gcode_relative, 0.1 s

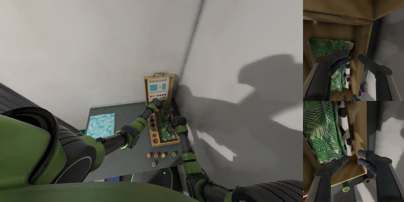R 432 -109 90, 12 -30 -95, 33 -89 32, 21, tips 0 -19 145, 12 18 147, -12 18 146. L 612 -39 90, 11 -30 -95, 33 -89 32, 20, tips 0 19 146, 12 -18 146, -12 -18 147. Base. Camera 105 15 976, 56 12 -82, 22 -98 0

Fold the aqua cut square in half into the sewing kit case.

T1 G91 G1 X-0.4 Y1.8 Z2.5 A1.0 B0.3 C0.0 S20.4
T2 G91 G1 X-0.6 Y1.2 Z3.1 A1.0 B0.4 C0.0 S20.3
